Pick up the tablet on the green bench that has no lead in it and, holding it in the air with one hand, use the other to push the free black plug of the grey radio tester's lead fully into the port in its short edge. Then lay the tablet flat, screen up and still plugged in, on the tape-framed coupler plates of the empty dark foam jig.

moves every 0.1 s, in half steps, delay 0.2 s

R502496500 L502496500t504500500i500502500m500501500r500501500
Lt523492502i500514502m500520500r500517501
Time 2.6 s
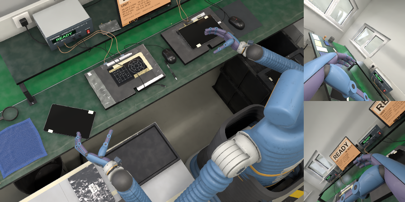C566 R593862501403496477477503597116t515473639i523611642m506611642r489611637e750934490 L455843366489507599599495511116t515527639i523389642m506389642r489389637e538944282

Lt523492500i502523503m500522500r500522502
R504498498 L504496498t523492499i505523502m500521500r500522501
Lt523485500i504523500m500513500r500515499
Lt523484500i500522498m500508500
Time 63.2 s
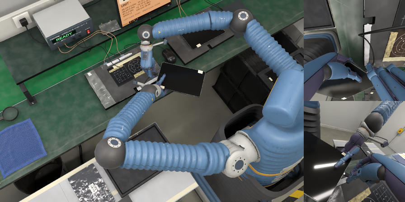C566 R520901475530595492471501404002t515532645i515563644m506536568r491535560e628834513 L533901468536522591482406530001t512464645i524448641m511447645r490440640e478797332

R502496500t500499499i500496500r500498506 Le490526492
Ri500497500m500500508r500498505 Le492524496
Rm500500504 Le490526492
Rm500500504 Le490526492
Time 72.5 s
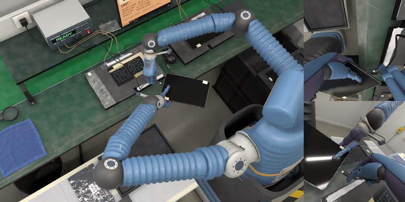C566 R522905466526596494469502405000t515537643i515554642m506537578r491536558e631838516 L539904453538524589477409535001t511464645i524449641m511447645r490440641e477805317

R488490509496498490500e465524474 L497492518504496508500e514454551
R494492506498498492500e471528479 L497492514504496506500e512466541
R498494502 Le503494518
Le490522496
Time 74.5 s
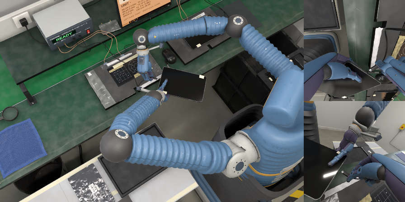C566 R518901469537592491471502404000t515537643i515554642m506537578r491536558e623841510 L535901460532523592485406529001t511464645i524449641m511447645r490440641e484783334

R512490501489494514500 Le481542481
R512492499487494515500 Le481542481
R510492498487494513500 Le483538485
R510494500487494511500 Le485536487
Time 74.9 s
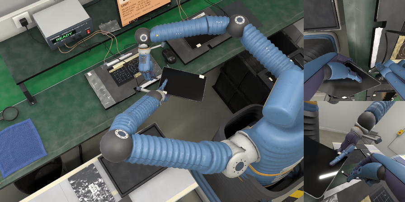C566 R519901469531594487474495404000t515537643i515554642m506537578r491536558e626843512 L535901460532523592485406529001t511464645i524449641m511447645r490440641e484784335

R508494500489494512500 Le483538485
R506494500494496508500 Le483542485
Le483538485
Le483538485
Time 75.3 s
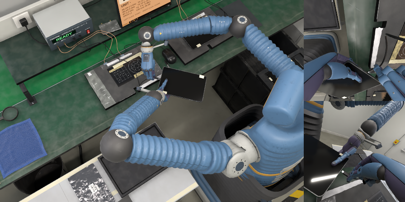C566 R520900469523595480479484403000t515537643i515554642m506537578r491536558e630847515 L535901460532523592485406529001t511464645i524449641m511447645r490440641e484784335

Le483538485
Le483538485
Le483538483
Le483540483
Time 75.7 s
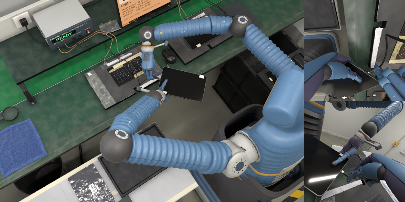C566 R520900469522595479480483403000t515537643i515554642m506537578r491536558e631848515 L535901460532523592485406529001t511464645i524449641m511447645r490440641e484784334

R502498498 Le483538485
Le483536485
Le485536487
Le483538485
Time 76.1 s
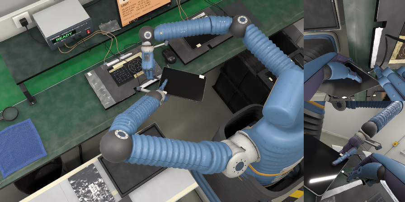C566 R520900469522595479480483403000t515537643i515554642m506537578r491536558e631848515 L535901460532523592485406529001t511464645i524449641m511447645r490440641e484784334

Le483540483
Le483538483
Le483540485
Le483538485
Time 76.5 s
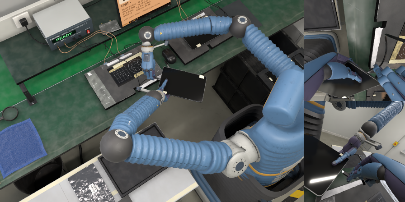C566 R520900469522595479480483403000t515537643i515554642m506537578r491536558e630848515 L535901460532523592485406529001t511464645i524449641m511447645r490440641e484783334

Le483538485
Le483538485
R504498500 Le483538485
R506496500 Le483538485
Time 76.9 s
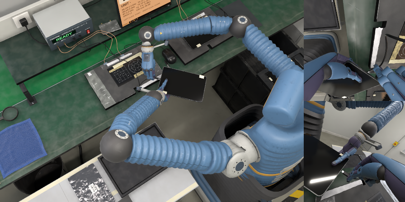C566 R520900469522595479480483403000t515537643i515554642m506537578r491536558e631848515 L535901460532523592485406529001t511464645i524449641m511447645r490440641e484783334

R506496500 Le483538485
R506496500 Le483538485
Le483538483
R506496498 Le483540485
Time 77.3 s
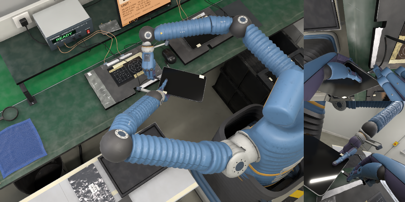C566 R520900469522595479480483403000t515537643i515554642m506537578r491536558e631848515 L535901460532523592485406529001t511464645i524449641m511447645r490440641e484783335

Le483540485
R506496498 Le483538483
R508498496 Le483538483
R508496498t500511499i501489496m500500496 Le483538485
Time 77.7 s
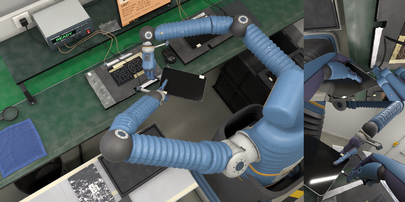C566 R521900469522595479480483403000t515537643i515554642m506537578r491536558e631848516 L535901460532523592485406529001t511464645i524449641m511447645r490440641e484783335

R508496498t501513499i502487495 Le483538485
R506496498t501515498i502485494 Le483538485
Rt501517498i503483493 Le483540485
Rt501519497i503482492 Le483538483
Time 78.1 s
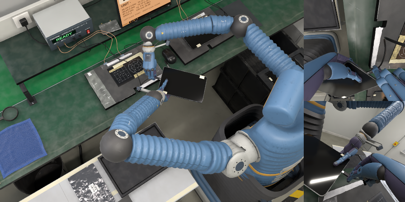C566 R521900469522595479480483403000t515537643i515553642m506537578r491536558e632848516 L536901460532523592485406529001t511464645i524449641m511447645r490440641e484783335

Rt501520497i503481491 Le485536485
L504496500e483540483
Le483538483
R506496498 Le483536483
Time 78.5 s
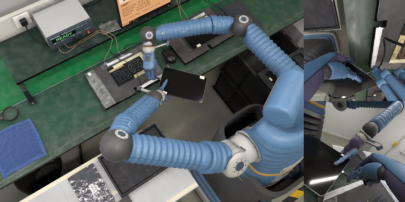C566 R521900469522595479480483403000t515538643i515553642m506537578r491536558e632848516 L536901460532523592485406529001t511464645i524449641m511447645r490440641e484784335

R508496496 Le483536483
R512496497500502502500 Le483536483
R512496497 Le483536483
R514496499 Le483536483
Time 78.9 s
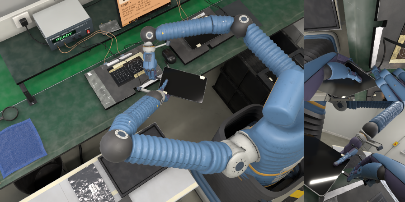C566 R522900468522595479480483403000t515538643i515553642m506537578r491536558e633848517 L536901460532523592485406529001t511464645i524449641m511447645r490440641e484784334

R512496497500500502500 Le483538483
R512498497 Le485534485
Le485536485
R508498498 Le483536483
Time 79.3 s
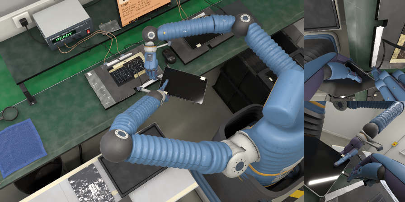C566 R523900468520596479479483404000t514538643i515553642m506537578r491536558e635848518 L536902460533523592485406529001t510464645i524449641m511447645r490440641e484784335

Le483536483
Le485534485
Le485534483
Le485534483
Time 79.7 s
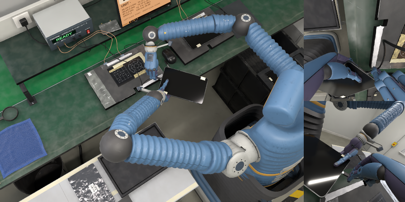C566 R523900468520596479479483404000t514538643i515553642m506537578r491536558e635848518 L536901460533523592485406529001t510464645i523449641m511447645r490440641e484784335

Rt503521497i503480491 Le485534483
R510498498500502500500t503528495i504474487 Le485534483
R514500499500504500500 Le485534485
R516500499500506498500t503528494m501500496 Le485534485
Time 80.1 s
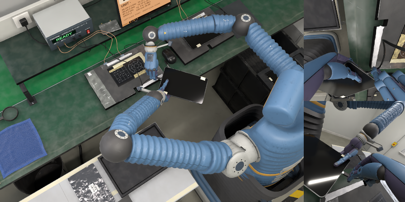C566 R523900468520596479479483404000t514538643i515553642m506537578r491536558e635848518 L536902460533523592485406529001t510464645i523449641m511447645r490440641e484784335

R518500497500506498500t504528494i505473487 Le485534483
R518500497500506500500 Le485536483
R518500499500506500500 Le485534483
Le485534485
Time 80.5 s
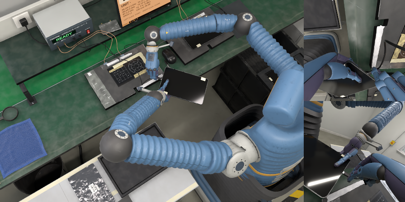C566 R524900469519596478475483405000t513538643i514553642m506537577r491536558e638848520 L537902460533523592485406529001t510464645i523449640m511447645r490439641e484784335

Le485534485
Le485534483
Le485534483
R512500495 Le485534483
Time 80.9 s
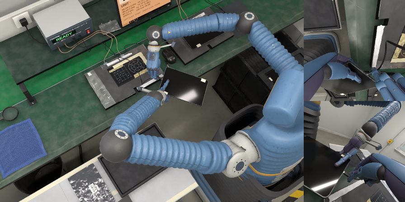C566 R525900469518596478472483406000t513539643i514553642m506537577r491536558e640847521 L537902460533523591485406529001t509464645i523450640m510447645r490438641e484784334

Le485532483
Le485532485
R512500495 Le485532485
R516498495498500500500 Le485534485
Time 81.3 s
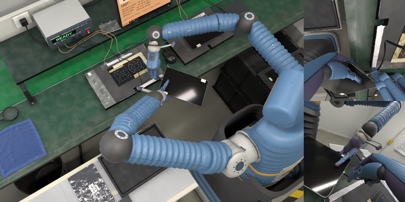C566 R525900469518596478472483406000t513539643i514553642m506537577r491536558e640848521 L537902460533523591485406529001t509464645i523450640m510447645r490438641e484784334

R518500495 Le485534483
R520498495500502500500 Le485534483
R520498495 Le485534483
R520498495500500502500 Le485534483
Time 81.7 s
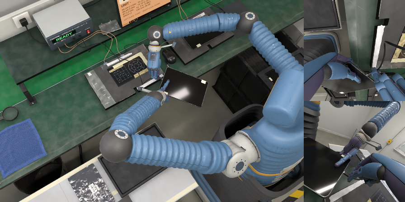C566 R526900469517596477471483406000t513539643i514553642m506537577r491536558e641848522 L537902460533523591485406529000t507464645i523450640m510447645r490437641e484784335

R518500493 Li498509495e483538481
Le483538481
Le485534485
Li498509494e485532485
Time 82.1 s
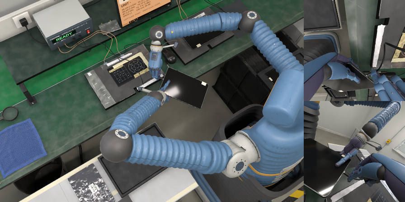C566 R527900469515596477470482406000t513539643i514553642m506537577r491536558e643848523 L538902459534523591485406529000t505463644i523451640m510447645r490437641e484784335

Le485534483
Le485536483
Le485536483
Le487530485
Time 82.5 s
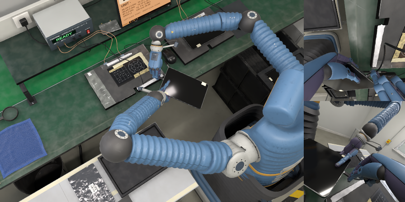C566 R527900469515596477470482406000t513539643i514553642m506537577r491536558e643847523 L537902459534523591485406529000t505463644i523451639m510447645r490437641e484784335

Le485532483
R514500495500500500500 Le485532483
R516498495500502500500 Le485532483
R518498495 Le483538481
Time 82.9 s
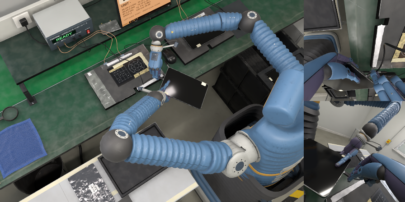C566 R527900469515596477470482406000t513539643i514553642m506537577r491536558e643848523 L537902460534523591485406529000t505463644i523451639m510447645r490437641e484784335

R518498495500500500500 Le483538481
R516500497500502500500t504529494i505472486m500500496 Le485534485
R516500497 Le487530487
R514502497498500500500 Le487530485
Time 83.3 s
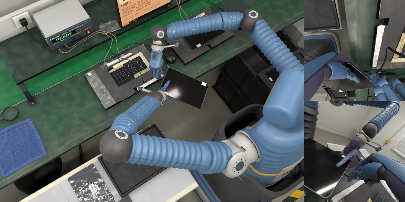C566 R528899469513596477468482407000t513539643i514553642m506537577r491536558e645847524 L537902460534523591485406530000t505463644i523451639m511447645r490437641e483785334

Le487530483
Le487530483
Le487530483
Le485532481
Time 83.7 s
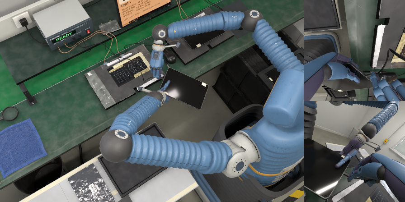C566 R528899469512596476466481408000t514539643i515554643m506537577r491536558e647847524 L537902460534523591485406530000t505463644i523451639m511447645r490437641e484784335

R514502493 Le485532483
Le487532485
Le487530485
Le485536481
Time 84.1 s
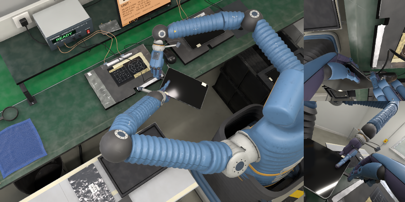C566 R528899469512596476466481408000t514539643i515554643m506537577r491536558e647847524 L537902460534523591485406530000t505463644i523451639m511447645r490437641e483784335

Le487530483
R510504494500496498500 Le485534481
R504502496 Le485532483
R500502496502494498500 Le485532483
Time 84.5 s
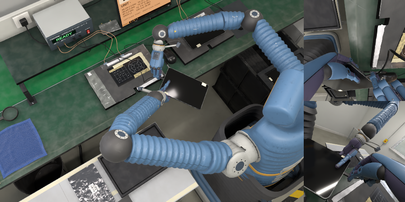C566 R528899469512596476466481408000t514539643i515554643m506537577r491536558e647848525 L537902459534523591485406530000t505463644i523451639m511447645r490437641e484784335

R498502496502494498500 Le487530485
R498502498500494498500 Le487532485
R496502500500494498500 Le487532485
R494500500 Le487530485
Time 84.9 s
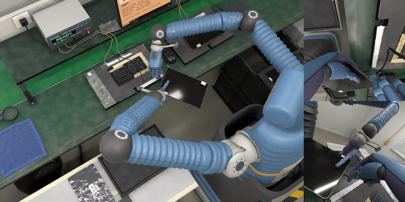C566 R526899469513596477468482407000t514539643i516554643m506537577r491536558e644847523 L537902460533523592485406529000t506463644i524450639m511447645r490437641e483784334

R492498500502496500500 Le487528485
R494498500502496500500 Le485534485
Rt501525495i502474488m500500496 Le485534487
Rt501516498i501482493 Le485532487
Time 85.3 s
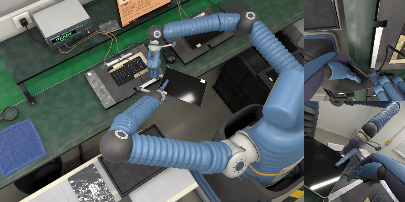C566 R524900469515596478471483406000t516539643i517554643m506537576r491536558e641848522 L536902460532523592485406529000t507463645i524450639m511447645r490438641e484784334

Rt501518497i501480491 Le485532485
Rt500516498i501482493m501500496 Le485534485
Rt501519497i502480491 Le485536487
Rt501520497i503479490 Le485534487
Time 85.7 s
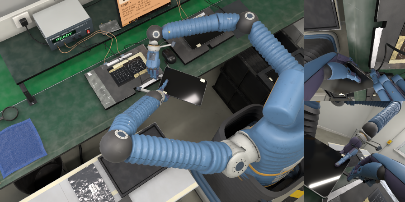C566 R524900469515596478472483406000t516539643i516554643m506537575r491536558e640847521 L535901460532523592485406529000t507463645i524450639m511447645r490439641e484784334

Rm500500496 Le485534487
Rt501522496i503478489m500500497 Le485534487
Rt500515498i502483492m500500498r500499502 Le485538487
Rt499497501i500496496m500499501r500498506 Le483538483
Rt499483502i499508499m500500502r500495509 Le485536487
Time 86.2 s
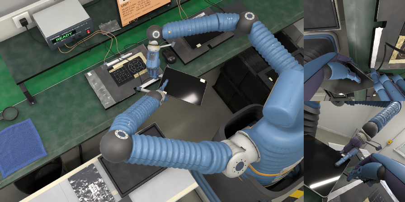C566 R524900469515596478472483406000t516539643i516554643m506537574r491536558e640847521 L535901460532523592485406529000t507463645i524450639m511447645r490439641e484784334

Rt499480501i499510500m500500503r500497510 Le485532487
Rt498482500i499511501m500500503 Le485534487
Rt498492499i500504500 Le485536487
Rt498498500m500500502 Le483538485
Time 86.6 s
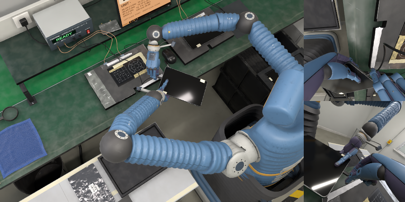C566 R524900469515596478472483406007t517526645i515560642m506535577r491531567e640847521 L535901460532523592485406529000t507463645i524450639m511447645r490438641e484784334

Ri500499500 Le483538485
Rm501500502 Le483536485
Rt499499500m501500502 Le485536487
R502484502 Le483538483
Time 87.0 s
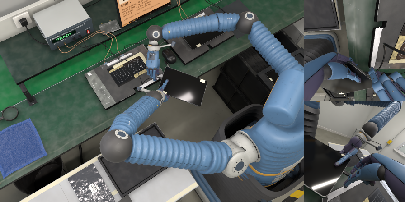C566 R524900470515596478472483406015t516520645i515565642m506535578r491531570e640847521 L535901460532523592485405529000t507463645i524450639m511447645r490438641e484784334

R498470506m500500502 Le483538485
R495458512498504504500 Le483536485
R495452516496510506500 Le484534489
R495450522494514510500 L494494502498492498500e502498508
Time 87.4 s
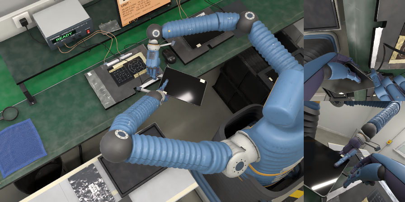C566 R523897470515596478472483406015t517520645i515564642m506534579r491531570e640846521 L535901460532523592485405529000t507463645i524450639m511447645r490438641e484784334

R493452524493518512500t498500499 L478488507498484500500e528450541
R497462524494516510500 L472486509498484500500e506492502
R497472518494512508500 L472488507498484500500e528460535
R493482512496510508500t499498499m500500502 L466492502500482500500e568418591
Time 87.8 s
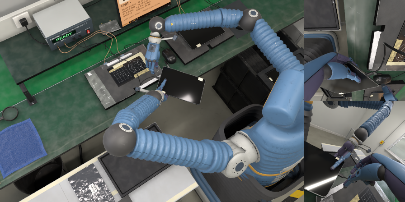C566 R521888474507596473464478410015t517520645i515564642m506534579r491531570e644844523 L532901461527524593484406528000t507463645i524450639m511447645r490438641e489774341

R495476514496510508500t499497499 L470486509500484502500e560430583
R497478524496512508500 L463490510498482500500e524478539
R489478529494516510500 L439490509498474500500e502500508
R482480537493520512500 L425488510498468502500e490508494
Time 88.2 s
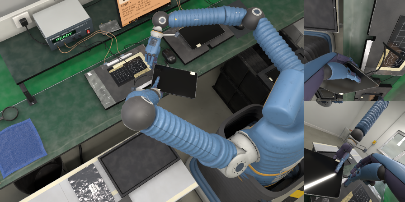C566 R519883478499595469458472414012t517522644i515564642m506534580r491531570e648844525 L523898463515525596483405527000t507463645i524450639m511447645r490438641e504757356

R482490543491520514500 L423486514498468502500e484514491
R486504543491520514500 L423486516498468502500e484516495
R490520542491522514500 L421490516498468502500e484518501
R490530536491522514500 L421492516498466502500e482522503
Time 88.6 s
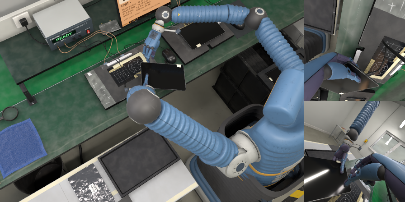C566 R515880485487593466450464421012t517522644i515564642m506534580r491531570e652847527 L507897465494526596480405524000t507463645i524450639m511447645r490438641e507754359

R491538528491520514500 L421494518498466502500e478526507
R495542522493520514500 L423498516498466502500e475530513
R497544516493520514500 L431502515500466502500e479528521
R501548512491520512500 L447508511500470502500e473536521
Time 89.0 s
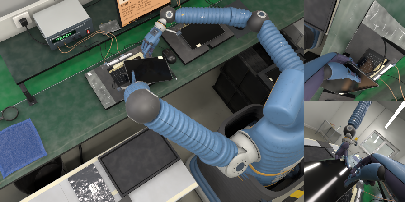C566 R511886493473589463442454433012t517522644i515564642m506534580r491531570e658856529 L488897469470527591478405521000t507463645i524450639m511447645r490438641e505756360

R504550510491520512500t499497498m500501502 L459512510500474502500e477534525
R504544504493520514500 L472514505500482500500e475536517
R504540502493522514500 L484514503e464544496
R504534500491520514500 L494510500e457548476
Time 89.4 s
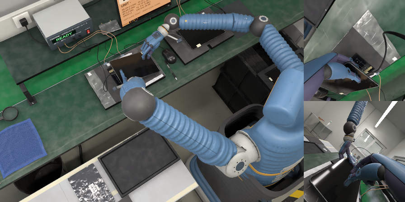C566 R510897496460584463437445445012t517522644i515564642m506534580r491531570e666867530 L474899471450527582476404518000t507463645i524450639m511447645r490438641e502760365

R504528500493516512500 Le459546468
R504522500496510508500 Le462544464
R502514498 Le462546460
R502508498 L502496498504500500500e456558456
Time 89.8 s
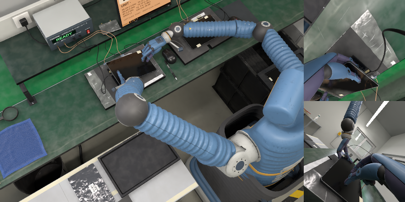C566 R509905497447577465436437457010t517525644i515564642m506535581r491531570e673878529 L471903472447528581476404517000t507464645i524450639m511447645r490439641e496768360

Rt498493498 L502496498e462556462
Rt498491498 L504494500502500498500e468550466
R502500500t498489498 Le464560458
Rt497488498 Le457580446
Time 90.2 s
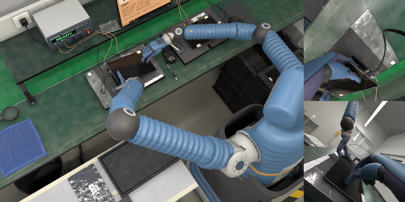C566 R509907497446576465436435459008t517526644i515564642m506535581r491531570e674881529 L471903472447526581477404516000t508464645i524450639m511447645r490439641e488777351

Rt497487498 Le432658405
Rt497486498 Le446640421
Rt497487498
Rt497486498
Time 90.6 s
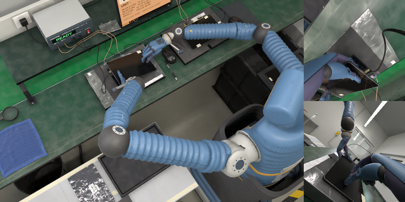C566 R510907497446576465436435459011t516523644i515564642m506535581r491531570e673881529 L472902472447527581477404517000t508464645i524450639m511447645r490439641e478795337

R506502500500500500500t497486497
hold
R500502498t497487497
R500502498t497487497 L502494500
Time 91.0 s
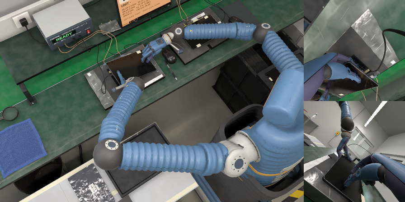C566 R509907497446576465436436459014t515521644i515564642m506535581r491531570e674881529 L471903472447527581476404516000t508464645i524450639m511447645r490439641e476804332

Rt497487497
Rt497487497 L502492502
Rm500501501 L504490502
hold
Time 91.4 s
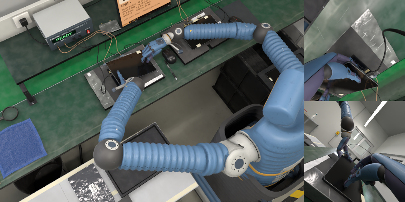C566 R509907497446577465435436459014t515520644i515564642m506534582r491531570e673880529 L471903472447527581476404516000t508464645i524450639m511447645r490439641e476804332

Rt497486497
hold
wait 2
Rm500501502 Lt515460490m495519489r500514495
R502508498t498486496 L502498502494502500500t507481498i499505498m497511495r500509497
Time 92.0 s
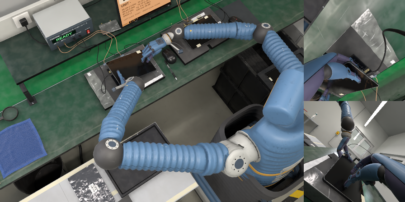C566 R509907497446577466435436459015t515519644i515564642m506534582r491531570e673880529 L471902472447527581477404516000t508464645i524450639m511447645r490439641e476803332

R502512498 L500500504488502499500t500501500i499500500m499500500r500501500
L500500506484502499500i499500500m499500500r500499500
R502514498 L500502504484504499500i500500499m500500499
L498500502484504499500t501500500i500500499m500500499r500499499
